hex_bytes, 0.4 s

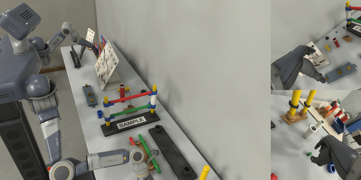R 96 957 477, 0 100 0, 60 0 -80, 17, tips 15 25 124, 15 69 125, 6 44 74, -10 41 66, -21 39 60. L -312 666 1309, 0 100 0, -93 0 -38, 96, tips 15 12 123, 21 -106 124, 4 -106 125, -13 -107 122, -28 -104 102. Base. Camera 1012, 1 59 81, 100 -2 0

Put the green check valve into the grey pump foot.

8337DA8B7800800800D2B800800800800800800800800800800800800800800800800800800800800800000800800800800800800800800800800800800800800800800800800
